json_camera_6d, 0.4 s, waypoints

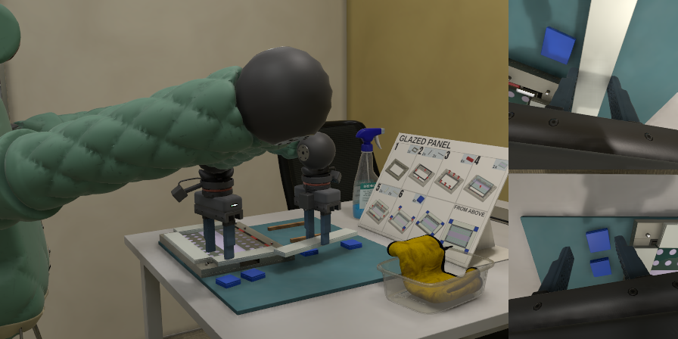R -73 169 1220, 3 98 18, -64 -12 76, 56. L 151 161 1375, 3 98 18, 62 12 -78, 40. Camera 476, -3 -98 -18
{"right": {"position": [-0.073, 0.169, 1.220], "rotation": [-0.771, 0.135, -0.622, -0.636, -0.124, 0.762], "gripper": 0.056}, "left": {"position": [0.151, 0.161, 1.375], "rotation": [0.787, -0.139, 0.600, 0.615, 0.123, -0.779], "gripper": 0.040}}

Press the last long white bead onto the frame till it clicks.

{"right": {"position": [-0.073, 0.169, 1.220], "rotation": [-0.772, 0.135, -0.622, -0.636, -0.124, 0.762], "gripper": 0.055}, "left": {"position": [0.110, 0.134, 1.420], "rotation": [0.454, -0.175, 0.874, 0.890, 0.054, -0.452], "gripper": 0.031}}
